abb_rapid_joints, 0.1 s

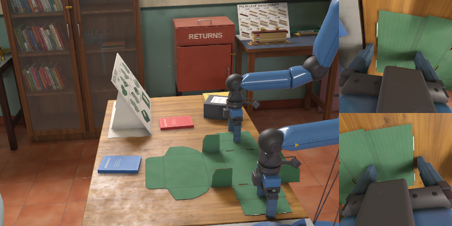R joints 5 10 77 3 -87 -5, 494 -241 15, 0 4 -100, 0 -100 -4, 94. L joints 5 11 76 3 -88 -5, 496 239 15, -1 -5 -100, -1 -100 5, 94. Torso joints 757. Base. Camera 830 1241 788, -4 -91 -41, -100 6 -4
T_ROB_R: MoveAbsJ [4.8,10.2,76.9,2.6,-87.4,-4.9], vmax, fine, tool0;
T_ROB_R: g_MoveTo 94.0;
T_ROB_L: MoveAbsJ [4.8,10.6,76.4,3.0,-87.6,-5.4], vmax, fine, tool0;
T_ROB_L: g_MoveTo 94.0;
Set_torso [756.9];
Set_base [0.0,0.0,0.0];

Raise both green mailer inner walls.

T_ROB_R: MoveAbsJ [4.1,10.4,76.2,3.0,-86.9,-4.2], vmax, fine, tool0;
T_ROB_L: MoveAbsJ [4.1,10.8,75.6,3.3,-87.1,-4.8], vmax, fine, tool0;
T_ROB_L: g_MoveTo 93.8;
Set_base [0.1,0.0,0.0];
